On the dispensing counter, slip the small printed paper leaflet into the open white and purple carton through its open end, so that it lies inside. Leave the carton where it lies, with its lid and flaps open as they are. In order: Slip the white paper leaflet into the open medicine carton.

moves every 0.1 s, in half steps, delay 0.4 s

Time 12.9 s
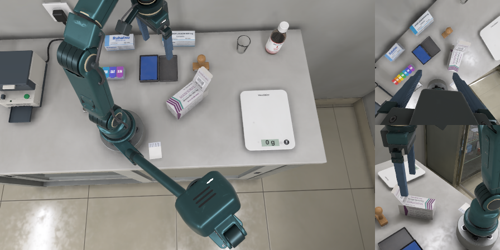C573 R478649352500600500573500432080

hold
R500508487496500502500
R501522470491498505500
R500542444483498509500
R500560422475498513500
R499572403469498517500
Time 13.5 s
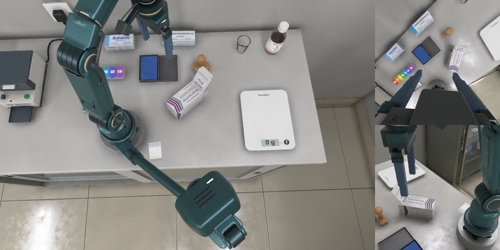C573 R478649352500600500573500432080

R498578392465498519500
R497582386465498519500
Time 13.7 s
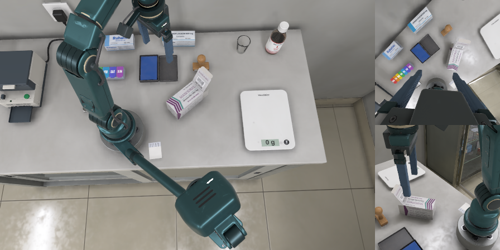C573 R478651349498600497574499432080

R497582386468496518500
R496584385471496518500
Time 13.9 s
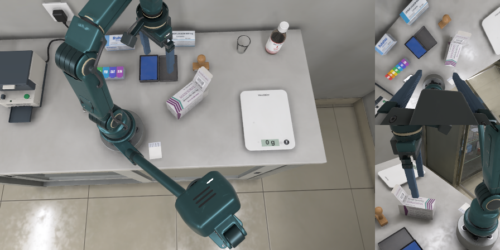C573 R478657342494599490574497433080

R495584387474496518500
R493584388475496516500
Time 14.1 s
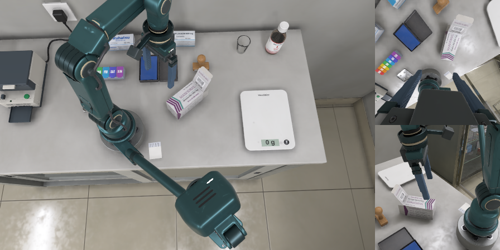C573 R478663333489597480575495434080

R494584391479494514500
R494588394483492512500
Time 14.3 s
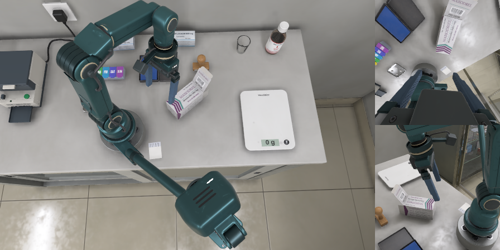C573 R478670324484594471576493435080

R493592398489490511500
R492592413494488511500
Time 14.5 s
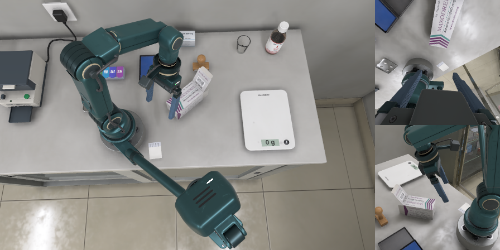C573 R477678314479591464577492436080

R493586431501488508500
R497572455506490505500
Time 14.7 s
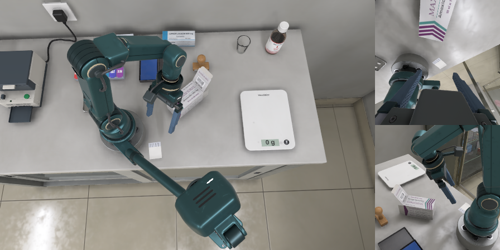C573 R477685305476588458578492438080

R498556476509492502500
R500536490507494501500
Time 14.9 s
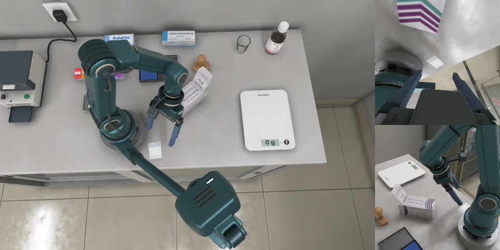C573 R476692296474585455580493440080

hold
hold
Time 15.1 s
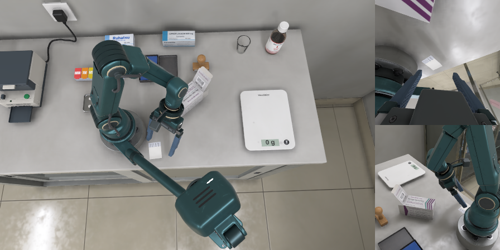C573 R476700291473585454582495443080

hold
hold
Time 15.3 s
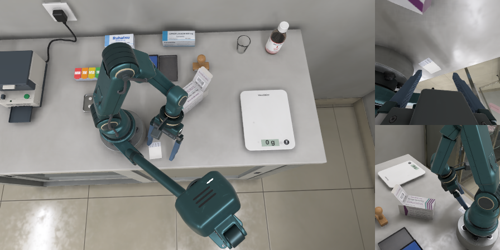C573 R475704289473586456583497444080

R500502500
R500506500
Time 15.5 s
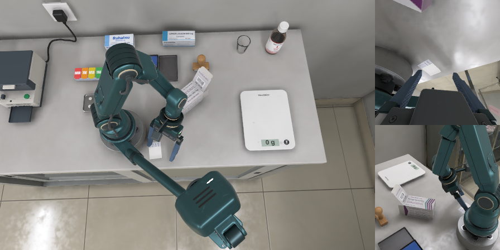C573 R475705289474586457584498445080

R500510500
R500514500
R500514500500502500500
R500514500
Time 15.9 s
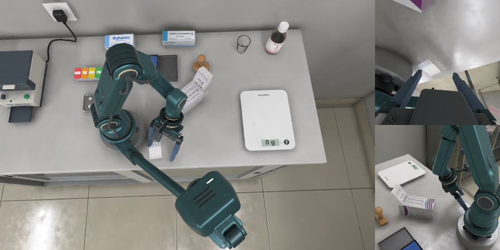C573 R475706289474586457584498445080

R500512500
R500512500
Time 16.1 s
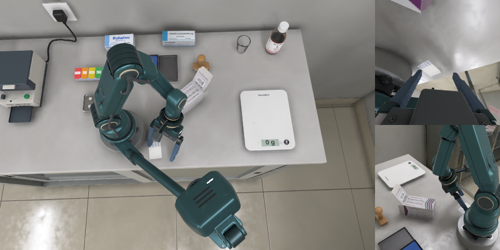C573 R476706289474586457584498445080

R500510500
R500500500
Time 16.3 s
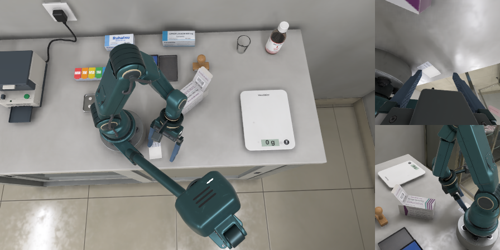C573 R475708289474586457583498445080

hold
hold
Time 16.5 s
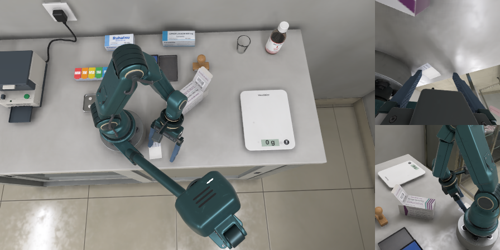C573 R475709289473586457583498445080

hold
hold
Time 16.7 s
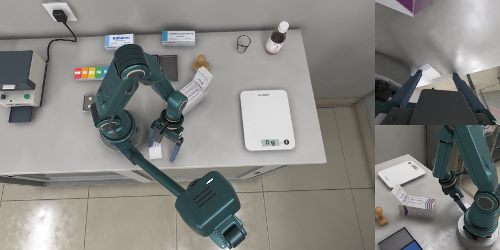C573 R475709289473586457583498445080

hold
R511502506502500497500
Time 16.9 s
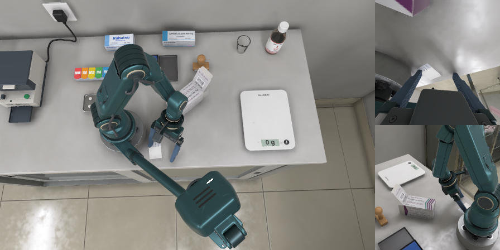C573 R475709289473586457583498444080

R521504512508502493500
R543504523514504488500
R564506532521508483500
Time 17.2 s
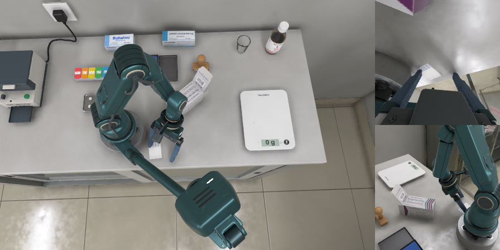C573 R475709289473586457583498444080

R587506545527510478500
R602506554531512476500
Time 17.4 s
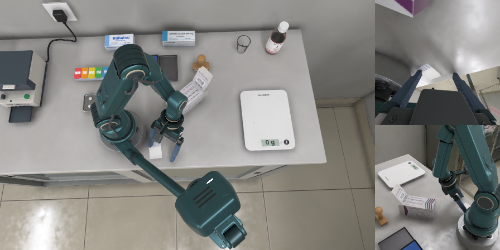C573 R476709289474587458583498444080

R609506559528514477500
R604506558522514479500
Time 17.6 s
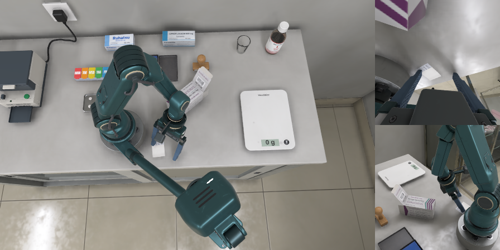C573 R479709291476589462582498443080

R597504558516514482500
R593504560514516485500
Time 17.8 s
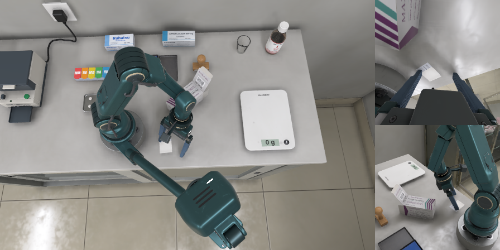C573 R486709295479593470581499441080

R589504564510516487500
R588504569507518491500
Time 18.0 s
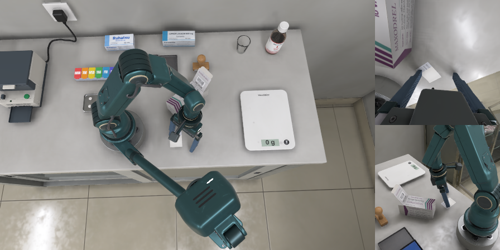C573 R495710299484596478578499437080

R587504573506518492500
R584504578505520494500
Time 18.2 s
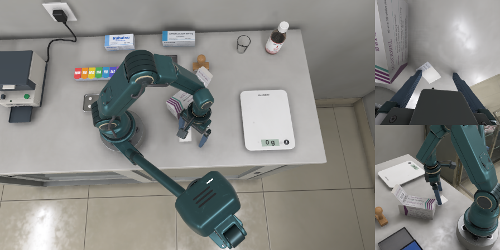C573 R503710304487598483575499434080

R577504577503522492500
R567504580502524494500
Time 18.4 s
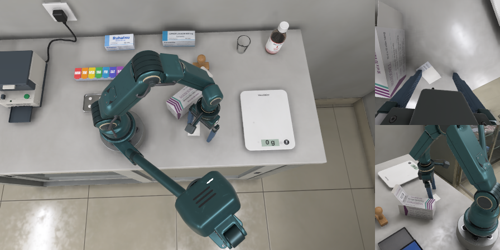C573 R510710309489599487572498431080

R557504580502526494500
R547504580504528495500
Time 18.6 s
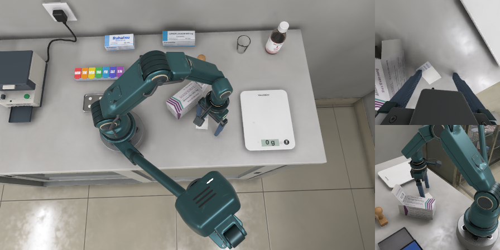C573 R517710315490599489569498427080

R534504583502534497500
R523504584501540498500
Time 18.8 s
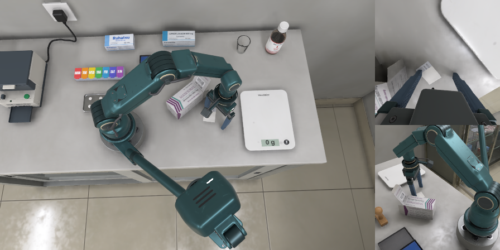C573 R523710322491599490564498423080

R505504578499544502500
R488504567496546505500
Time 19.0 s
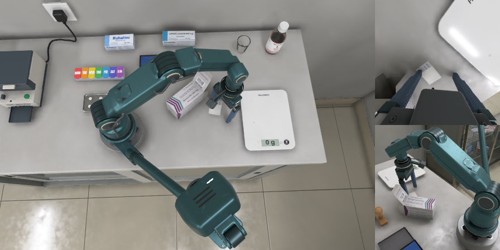C573 R528710328491599491558498419080

R474502553495546509500
R465502541496546512500
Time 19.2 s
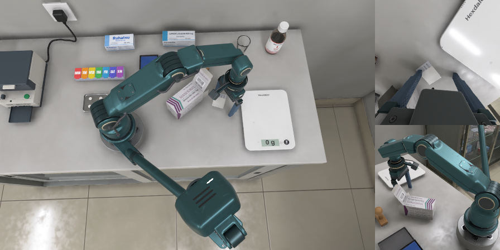C573 R531710335491599493550498413080

R459502529496542518500
R460502519496536518500
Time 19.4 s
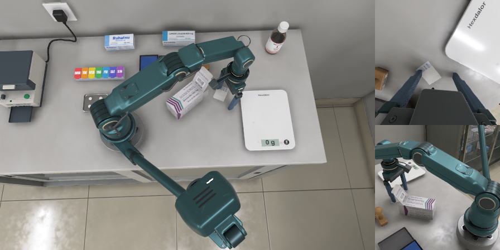C573 R531710341490599494539498408080

R464502510498528519500
R469502504498520516500
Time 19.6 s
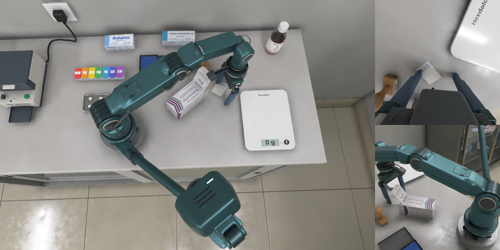C573 R529710346487599494526498404080

hold
hold
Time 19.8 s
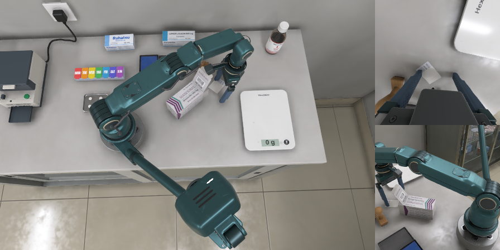C573 R526710348482598495515498401080

hold
hold
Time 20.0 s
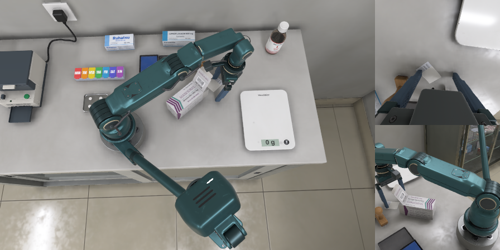C573 R523710349477597497507498400080

R488502496499504507500
R478502493499508514500
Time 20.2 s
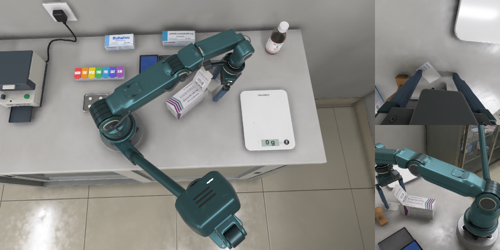C573 R522709349474596497504498400080

R464502482497510523500
R453500469498508532500
R446500455499506537500
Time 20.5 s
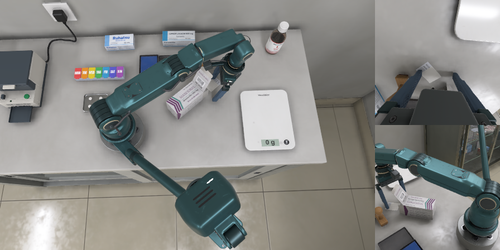C573 R522709349474596497504498400080

R443500450499506540500
R446500453499502537500
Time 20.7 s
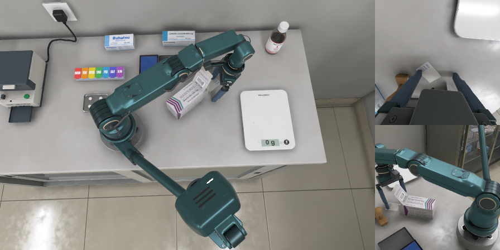C573 R521709348471596498502498400080

R452500460498498532500
R463502469499494524500
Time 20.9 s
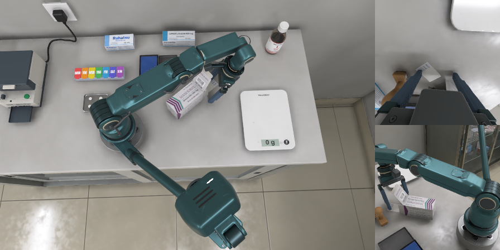C573 R517709347464593499499498400080

R475500480498494516500
R483494489
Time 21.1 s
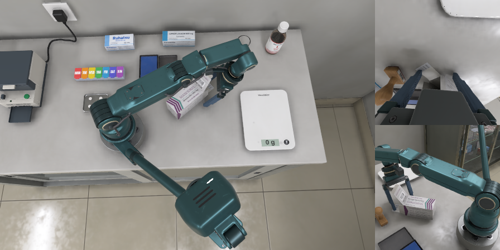C573 R513709343454589500498498400080

R485488496498496506500
R482488491499498512500
